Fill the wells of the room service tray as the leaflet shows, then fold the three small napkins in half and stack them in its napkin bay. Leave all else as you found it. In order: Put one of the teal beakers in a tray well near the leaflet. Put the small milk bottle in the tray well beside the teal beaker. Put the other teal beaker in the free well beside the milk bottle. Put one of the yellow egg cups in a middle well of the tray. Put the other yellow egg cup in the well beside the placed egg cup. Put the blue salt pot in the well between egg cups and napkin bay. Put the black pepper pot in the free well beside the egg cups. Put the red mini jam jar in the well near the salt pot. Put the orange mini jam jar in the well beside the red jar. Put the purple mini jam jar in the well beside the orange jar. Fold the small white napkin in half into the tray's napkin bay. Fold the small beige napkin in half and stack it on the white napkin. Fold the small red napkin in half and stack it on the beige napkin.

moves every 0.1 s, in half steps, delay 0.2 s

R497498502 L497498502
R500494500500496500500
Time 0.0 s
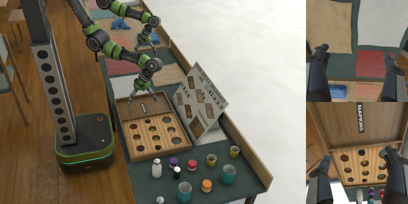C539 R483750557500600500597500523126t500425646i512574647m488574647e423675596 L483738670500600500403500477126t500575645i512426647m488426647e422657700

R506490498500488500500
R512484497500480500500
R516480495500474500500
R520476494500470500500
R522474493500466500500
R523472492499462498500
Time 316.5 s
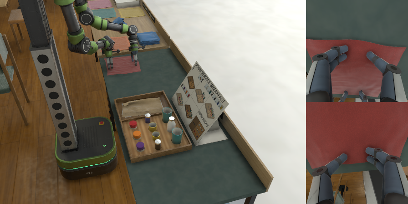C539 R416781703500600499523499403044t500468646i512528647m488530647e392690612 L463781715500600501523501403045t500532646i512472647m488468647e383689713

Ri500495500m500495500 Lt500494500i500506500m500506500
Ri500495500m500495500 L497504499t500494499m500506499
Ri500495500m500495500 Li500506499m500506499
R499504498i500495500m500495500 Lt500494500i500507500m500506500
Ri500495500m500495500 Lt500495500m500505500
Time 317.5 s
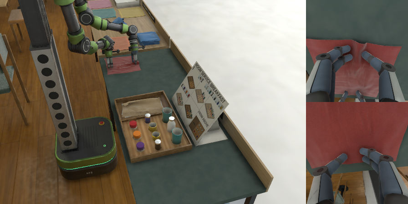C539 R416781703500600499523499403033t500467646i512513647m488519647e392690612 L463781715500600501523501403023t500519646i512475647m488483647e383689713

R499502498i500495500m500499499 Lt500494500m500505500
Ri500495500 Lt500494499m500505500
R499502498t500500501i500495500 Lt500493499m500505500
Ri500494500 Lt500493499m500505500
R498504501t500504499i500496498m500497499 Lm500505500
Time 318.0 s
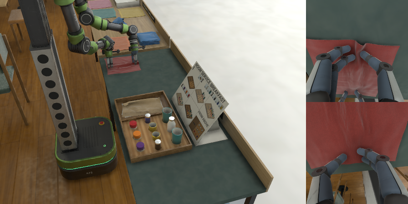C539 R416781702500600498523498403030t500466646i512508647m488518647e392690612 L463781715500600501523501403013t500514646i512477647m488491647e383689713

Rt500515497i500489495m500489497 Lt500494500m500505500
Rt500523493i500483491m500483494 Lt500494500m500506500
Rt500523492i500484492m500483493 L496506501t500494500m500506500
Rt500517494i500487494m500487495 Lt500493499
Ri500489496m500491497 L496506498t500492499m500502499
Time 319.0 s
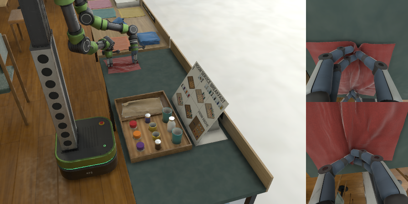C539 R416782703500600498523498403000t500485642i512495643m488498641e392690613 L463781715500600501523501403000t500504645i512490643m488495647e383689713

L496504498t500479487i500505498
hold
Rt500514494m500493497
L497506499
hold
hold
L496504498
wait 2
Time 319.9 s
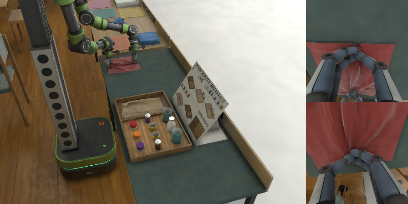C539 R416782703500600499523499403000t500485642i512495643m488498642e392690613 L463781715500600501523501403000t500504645i512492642m488495647e383689713

R499502498
hold
R499504498
hold
hold
L497506499
hold
hold
L496504498
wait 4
R499502498
hold
hold
hold
R497500499 L497502499
R499496498 L497498499
R499488498 L497492499
R499480498 L497484499
R497474499 L499476498
R497472499 L499472498
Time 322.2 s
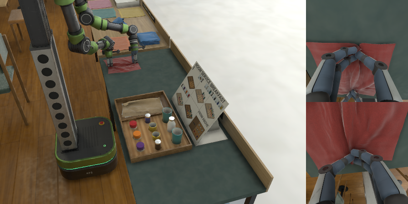C539 R416781703500600498524498403000t500485642i512495644m488497642e392690612 L462781715499600501523501403000t500504645i512492642m488495648e382689713

R497472499 L499472498
R499472498 L499474498
R500476500 L499478498
R499480498 L499482498
hold
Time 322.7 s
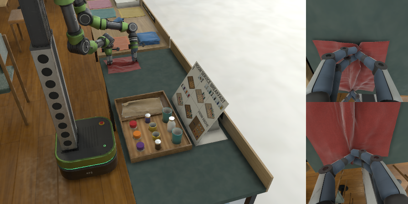C539 R416775703500600498523498403000t500485642i512495644m488497642e391691610 L462775715500600501523501403000t500504645i512492642m488495648e380689712

R499494498
hold
hold
R499496498 L500494500
R499490498 L500490500
R498480497 L499480498
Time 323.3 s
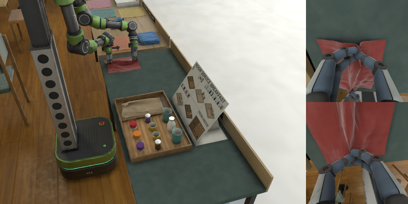C539 R416774703500600498523498403000t500485642i512495644m488497642e391691609 L462774715500600501523501403000t500504645i512492642m488495648e379689712

R498472497 L498472497
R499464496 L499462496
R499458496 L499456496
R499454496 L499454496
R499452496 L498452494
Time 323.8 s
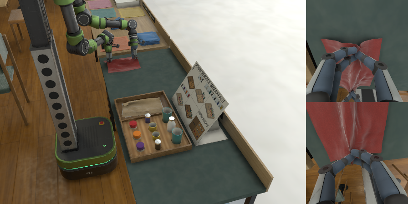C539 R416769702500600498524498403000t500485642i512495644m488497642e390691608 L463769715500600501523501403000t500504645i512492642m488495648e377690711

R499452496 L499452496
R499452496 L499452496
R498452494 L499452496
R499452496 L499452496
R499452496 L501452494
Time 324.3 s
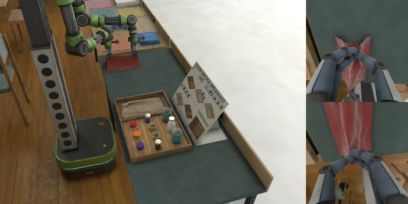C539 R416758702500600498523498403000t500485642i512495644m488497642e389691605 L463759714500600501523501403000t500504645i512492642m488495648e375690711

R499452496 L501452494
R498450494 L500450493
R498450489 L500450488
R499448479 L499448479
R500450467 L498450468
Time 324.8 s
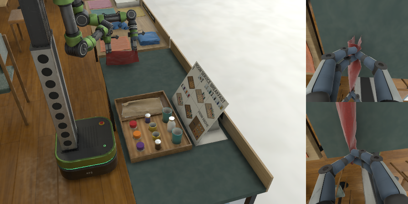C539 R416750701500600498523498403000t500485642i512495644m488497642e389691604 L463750713500600501523501403000t500504645i512492642m488495648e375690710

R499456451 L499456451
R500464438500498500500 L500464438
R500476426 L499474429500498500500
R499484422 L500482423
R499490417 L498488420
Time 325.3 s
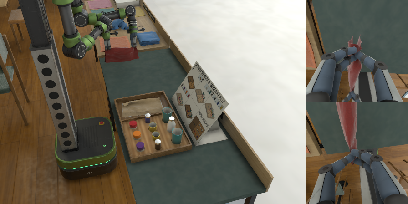C539 R417740691500600499524499403000t500485642i512495644m488497642e386691596 L463741704500600501524501403000t500504645i512492642m488495648e374690709

R499492417500498500500 L498490420500498500500
R500492416 L498492420
R500492416 L499492422
R499492417 L499492422
R499492417500498500500 L499492422499498498500
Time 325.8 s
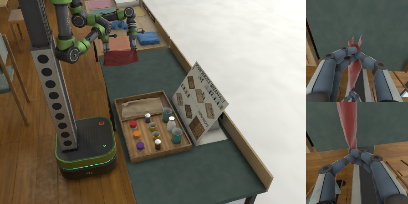C539 R417739675500600499525499403000t500485642i512495644m488497642e378689584 L463739688499600502525502403000t500504645i512492642m488495648e373690707

R499492417 L499492422
R499492417 L498492420
R500492419497498499500 L499492422500498500500
R499492417497498499500 L499492422
R500492419 L499492422
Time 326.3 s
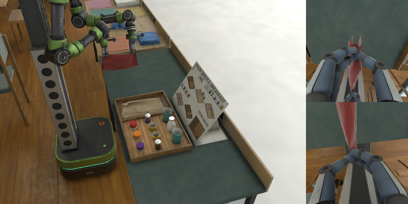C539 R417737660500600500526500403000t500485642i512495644m488497642e367685575 L463737674500600502526502403000t500504645i512492642m488495648e375690705

R500492419 L497490423
R499494429500498500500 L498492432497498499500
R498494439 L496492443
R498496456 L497494459
R498496471 L499496472
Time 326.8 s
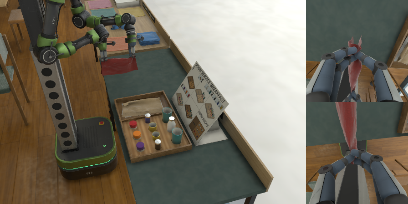C539 R418736644500600499527499404000t500485642i512495644m488497642e353681575 L464736658500600502527502404000t500504645i512492642m488495648e378690702

hold
L498498494500500500500
hold
R497500499 L498498501
hold
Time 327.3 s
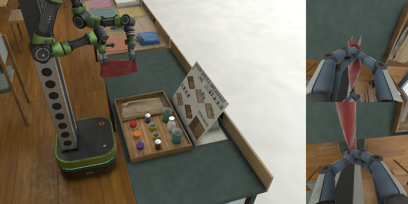C539 R418735639500600499527499404000t500485642i512495644m488497642e350680576 L464736654500600501527501404000t500504645i512492642m488495648e379689701

hold
hold
hold
R497500502
L498500504
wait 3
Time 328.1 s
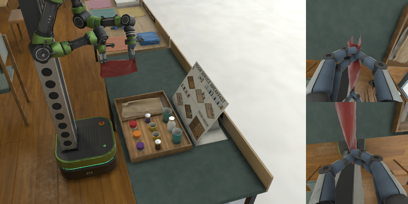C539 R418736639500600499527499404000t500485642i512495644m488497642e350680576 L464736654499600501527501404000t500504645i512492642m488495648e379689701

hold
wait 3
B502494500
B505485500
B508474500
L503500491 B511465500
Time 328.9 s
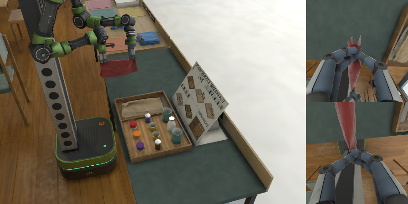C539 R418735637500600498527498404000t500485642i512495644m488497642e351680573 L464735653500600501527501404000t500503645i512492642m488495648e380689699

B514456500
B517448500
B518443500
B519439500
B520438500
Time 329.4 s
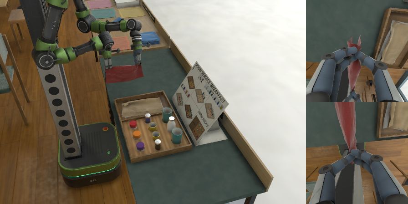C539 R432736615500600499527499404000t500485642i512495644m488497642e364680552 L478735630500600501527501404000t500504645i512492642m488495648e393689678

B520437500
B520438500
B519441500
B517446500
B515452500
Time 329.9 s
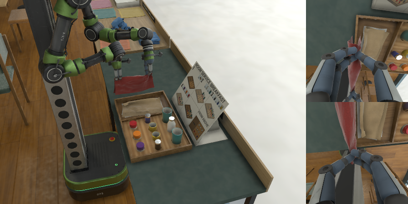C539 R449736586500600499527499404000t500485642i512495644m488497642e382680523 L495736601499600501527501404000t500504645i512492642m488495648e411689648

B513460500
B510469500
B506479500
B503489500
hold
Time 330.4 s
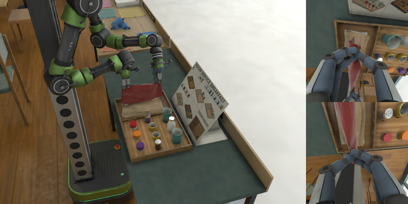C539 R460736568500600499527499404000t500485642i512495644m488497642e392680505 L506736583499600501527502404000t500504645i512492642m488495648e421689631

hold
hold
hold
hold
L501500497
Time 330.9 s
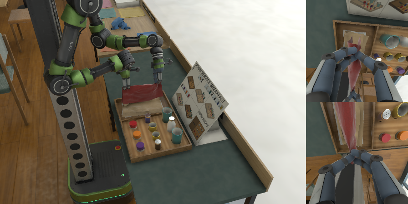C539 R460735568500600499527499404000t500485642i512495644m488497642e392680505 L506735584500600501527501404000t500504645i512492642m488495648e421689630

hold
hold
hold
hold
hold
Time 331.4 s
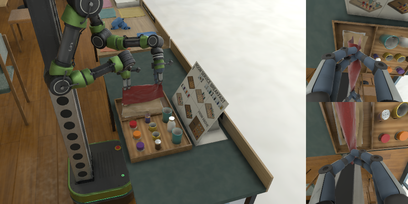C539 R460736568500600499527499404000t500485642i512495644m488497642e392680505 L506736583499600501527501404000t500504645i512492642m488495648e422689630

hold
hold
R499500498 L501500497
R499500496 L500500493
R501500487 L501500487
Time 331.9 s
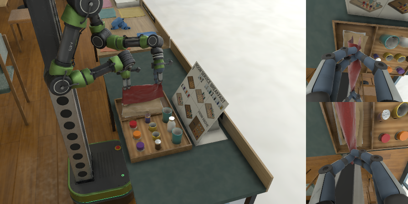C539 R460736568500600499527499404000t500485642i512495644m488497642e392680505 L506736583499600501527501404000t500504645i512492642m488495648e422689630

R504502481 L504502481
R507502474 L507502474
R506504470 L508504468
R509504466 L509502466
R509504466 L509504466
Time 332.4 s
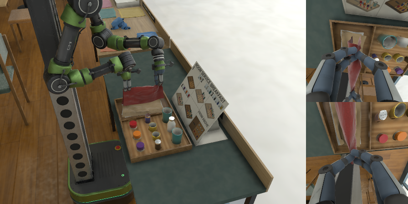C539 R461736564500600499527499404000t500485642i512495644m488497642e389679508 L507736579499600501527501404000t500504645i512492642m488495648e424689629

R509504466 L509504466
R507504467 L509504466
R509506466499502498500 L509504466
R508508468 L509508466500502500500
R507514471 L508512468
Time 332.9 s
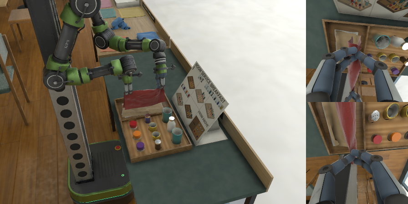C539 R464737557500600499527499404000t500485642i512495644m488497642e385679516 L510737572499600501527501404000t500504645i512492642m488495648e428688626

R505520475 L507520474
R502528482 L504526481
R500532488498502501500 L501530487499502498500
R500530493 L502530492
R499526496 L499526496
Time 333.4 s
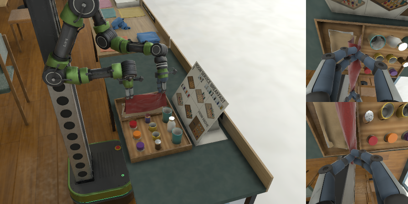C539 R465742552500600499526499403000t500485642i512495644m488497642e384679522 L511742567499600501526502404000t500504645i512492642m488495648e431686623

R499518498 L499518498
R497512499 L499512498
R498506501
hold
hold
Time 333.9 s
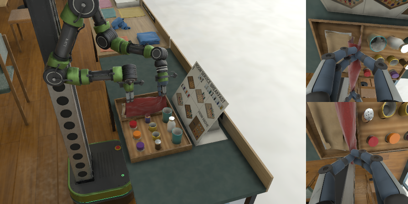C539 R465746551500600498525498403000t500485642i512495644m488497642e385679522 L511746566500600501526501403000t500504645i512492642m488495648e431686623

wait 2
R497502502 L497500502
R497504502 L496504505
R494512506 L495512510
R495518510500498500500 L494518513500498500500
R493524514 L492524517
R493528519 L493528519
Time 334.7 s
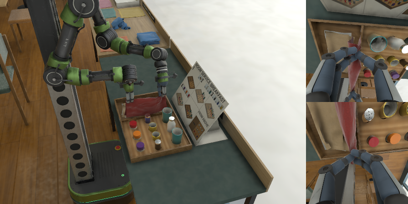C539 R465747552500600498525498403000t500485642i512495644m488497642e385679522 L511747566500600501526501403000t500504645i512492642m488495648e430687623

R491528523 L494530523
R490530525 L492528524
R490526528 L491526527
R490526528 L490524528
R489524531502502499500 L490524528500502500500
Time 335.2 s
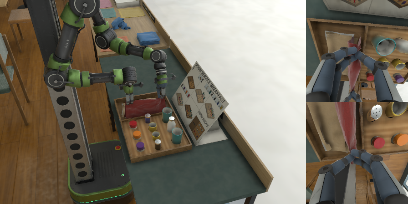C539 R464753556500600498526498404000t500485642i512495644m488497642e387680517 L510752570500600501526501404000t500504645i512492642m488495648e428687625

R489524531 L490522528
R489522531 L490524528
R489522531500502500500 L490524528500502500500
R489522531 L490524528
R489522531500504500500 L491522527502504499500
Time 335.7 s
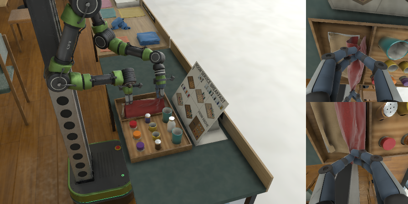C539 R462758562500600498525498403000t500485642i512495644m488497642e391680511 L508758577499600501525501403000t500504645i512492642m488495648e426688627

R489522531 L491520527
R489522531 L491520527
R489524531502502499500 L490522525500502500500
R489524531 L490524528500504500500
R489524531500504500500 L490526528
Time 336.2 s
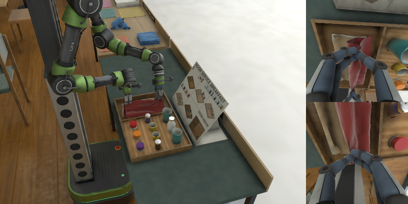C539 R461762568500600498524498403000t500485642i512495644m488497642e396682506 L507762581500600502524502403000t500504645i512492642m488495648e424689629

R489524531 L490526528
R489524531 L490526525500502500500
R490524528500502500500 L492524524500502500500
R490522525 L493522522500502500500
R493518522502502499500 L493518519500502500500
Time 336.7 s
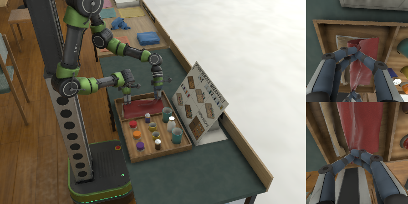C539 R459767574500600498522498402000t500485642i512495644m488497642e402683504 L505767587500600501522501402000t500504645i512492642m488495648e423689631

R494514516 L494512513
R495508510
L498504504
hold
L498500501
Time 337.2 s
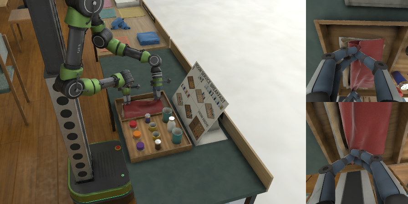C539 R458771578500600499521499402000t500485642i512495644m488497642e405684503 L505771590500600501521501402000t500504645i512492642m488495648e422689631

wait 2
R496502505500502500500 L498500504500502500500
R495502508 L497502507
R494506513 L495504510
R493506519500502500500 L494506513500502500500
R493510522 L493510514
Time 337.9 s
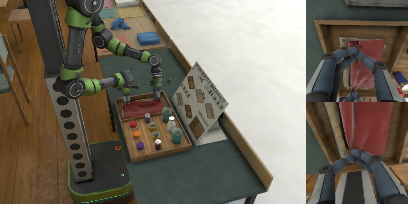C539 R458771578500600499520499402000t500485642i512495644m488497642e406684503 L505771590500600501520501402000t500504645i512492642m488495648e422689631

R493510522500502500500 L492512517500502500500
R491512520 L493514519
R492514517 L493514519
R494512513 L495510515
R497508509 L495508510
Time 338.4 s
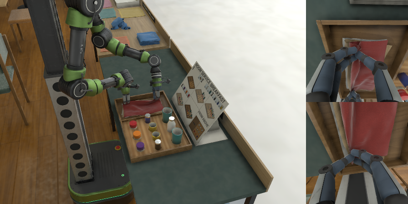C539 R457773582500600499519499402000t500485642i512495644m488497642e410685504 L503773593499600501519501402000t500503645i512492642m488495648e422689632

R496504505
hold
hold
hold
hold
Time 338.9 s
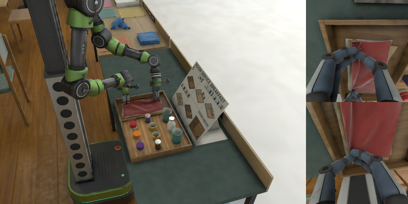C539 R456775584500600499519499402000t500485642i512495644m488497642e411686504 L503775595499600501519501402000t500504645i512492642m488495648e421689632

hold
L499498498
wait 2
Rt500512495i500493495m500497498 Lt500483490i500503499m500518491
Rt500499500i500511501m500512503 Lt500502497i500492502m500500497
Rt500485503i500530504m500529505 Lt500521501i500479504m500479499
Rt500479503i500535503m500534504 Lt500527502i500475504m500471500
Rt500481503i500527502m500526502 Lt500527502m500474500
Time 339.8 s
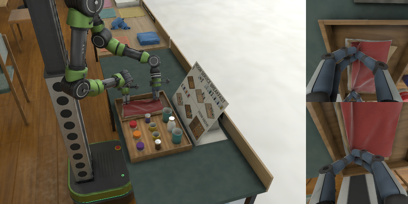C539 R456775584500600499519499402006t500483643i512504645m488508644e411686504 L503775595499600501519501402002t500508643i512485644m488492646e421689632

Rt500490501i500517500 Lt500517500
Rm500506500 Lt500508500
Rt500499500
hold
hold
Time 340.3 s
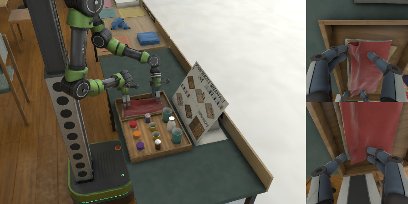C539 R456775584500600499519499402052t500465645i512534647m488534646e411686504 L503775595499600501519501402052t500535646i512466647m488466646e421689632

hold
hold
hold
R499500498
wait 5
R499498498
hold
L499498498
hold
hold
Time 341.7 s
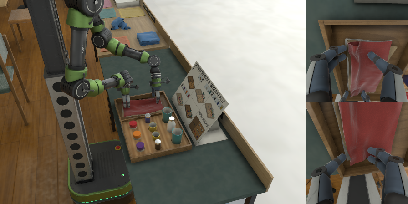C539 R456775583500600499519499402052t500465645i512534647m488534646e411685504 L503775595499600501519501402052t500535646i512466647m488466646e421689632

hold
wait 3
R497494499 L498494501
R497488499 L498488501
R497480499 L498480501
R499474498 L497472499
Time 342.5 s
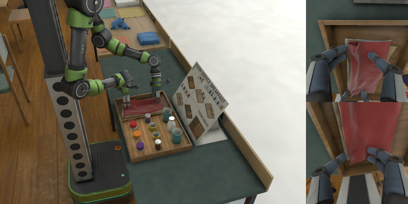C539 R456774583500600499519499402052t500465645i512534647m488534646e410685504 L503774595499600501519501402052t500535646i512466647m488466646e421689632

R499468498 L497468499
R499466498 L499466498
R500468493 L498468494
R502472489 L501470487
R502474482 L502474482
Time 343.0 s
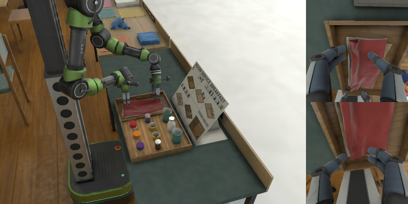C539 R456768583500600499519499402052t500465645i512534647m488534646e409685502 L503768594500600501519501402052t500535646i512466647m488466646e420690633

R503478479 L505478478
R504482481 L504482481
R503486483 L503486483
L502490489
hold
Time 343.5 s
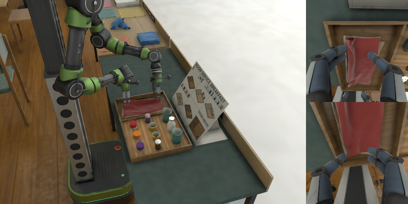C539 R457764579500600499519499402052t500465645i512534647m488534646e405683501 L504764591499600501519502402052t500535646i512466647m488466646e421690632

R499498498
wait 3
R497500499
R497504499 L499502498
R496508498 L499506498
R495510496 L499510496
R496512493 L501512494
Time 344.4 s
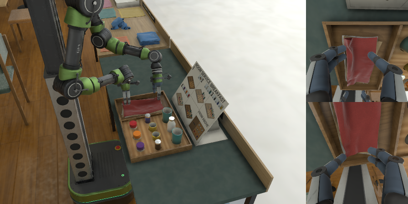C539 R457764578500600499519499402052t500465645i512534647m488534646e404683501 L505764590499600501519501402052t500535646i512466647m488466646e421689632

R496512493 L500512493
R496512493 L500512493
R494512494 L500512493
R494514494 L499514496
R495514496 L499514496
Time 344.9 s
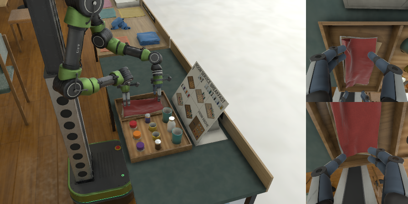C539 R457766577500600499519499402052t500465645i512534647m488534646e404683501 L505766588499600501519501402052t500535646i512466647m488466646e423689631

R496514498 L499514498
R496514501 L500514500
R496514501 L499512503
R495514503 L499512506
R495514503 L497512507
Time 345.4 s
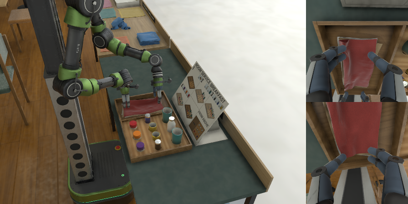C539 R456770576500600499519499402052t500465645i512534647m488534646e404683502 L505770588499600501519501402052t500535646i512466647m488466646e424689630

R496512505 L497512507
R495512503 L497514507
R495514503 L497514507
R495514503 L497514507
R496514505 L497514507
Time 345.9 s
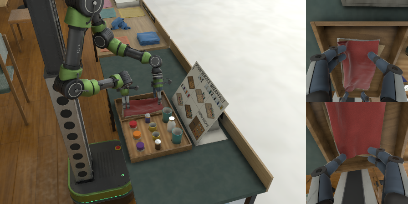C539 R456772577500600499519499402052t500465645i512534647m488534646e405683502 L505772589499600501519501402052t500535646i512466647m488466646e424689630

R498514504 L496514505
R498514504 L496514505
R497514502 L496514505
R497512502 L496512505
R497510502 L498512504
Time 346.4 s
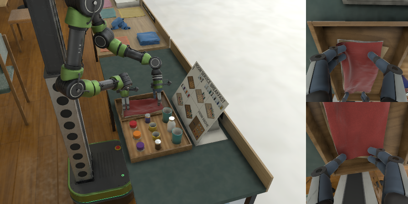C539 R456775578500600499519499402052t500465645i512534647m488534646e406684503 L505775590499600501519501402052t500535646i512466647m488466646e425689630

R498508504 L497508502
hold
hold
hold
R497494499 L497494499
